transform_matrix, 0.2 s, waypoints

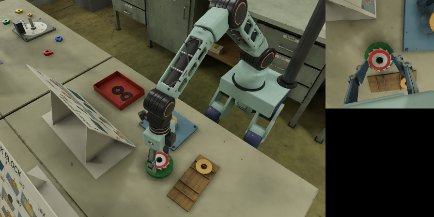R 603 -22 66, 1 0 -100, -98 -19 -1, 77. Base. Camera 933 298 835, -49 -46 -74, -68 73 0
matrix: 0.185 -0.983 0.006 0.603 -0.983 -0.185 0.001 -0.022 0.000 -0.006 -1.000 0.066; gripper: 0.077
base: 0.000 0.000 0.000

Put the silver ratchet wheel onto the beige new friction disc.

matrix: 0.186 -0.983 0.006 0.602 -0.983 -0.186 0.001 -0.022 0.000 -0.007 -1.000 0.066; gripper: 0.070
